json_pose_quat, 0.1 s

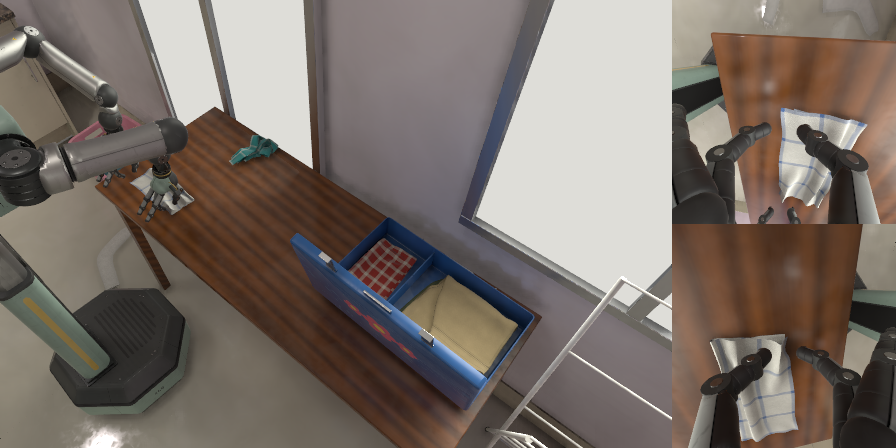R 415 -76 50, -14 -1 -99, -99 -4 14, 28, tips 0 -24 145, 23 102 130, 0 22 146, -23 102 129. L 397 158 59, -13 -8 -99, 99 4 -13, 29, tips 0 24 145, 23 -102 129, 0 -22 146, -23 -103 129. Base. Camera 11 -1296 1452, 43 41 -80, 69 -72 0
{"right": {"position": [0.415, -0.076, 0.050], "rotation": [0.053, 0.718, -0.692, -0.050], "gripper": 0.028, "thumb": [0.000, -0.024, 0.145], "index": [0.023, 0.102, 0.130], "middle": [0.000, 0.022, 0.146], "ring": [-0.023, 0.102, 0.129]}, "left": {"position": [0.397, 0.158, 0.059], "rotation": [0.019, -0.691, -0.719, 0.073], "gripper": 0.029, "thumb": [0.000, 0.024, 0.145], "index": [0.023, -0.102, 0.129], "middle": [0.000, -0.022, 0.146], "ring": [-0.023, -0.103, 0.129]}, "base": [0.000, 0.000, 0.000]}

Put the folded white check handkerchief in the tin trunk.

{"right": {"position": [0.416, -0.081, 0.073], "rotation": [0.053, 0.715, -0.695, -0.050], "gripper": 0.029, "index": [0.023, 0.103, 0.129], "middle": [0.000, 0.023, 0.146], "ring": [-0.023, 0.103, 0.129]}, "left": {"position": [0.397, 0.157, 0.074], "rotation": [0.017, -0.714, -0.696, 0.071]}}
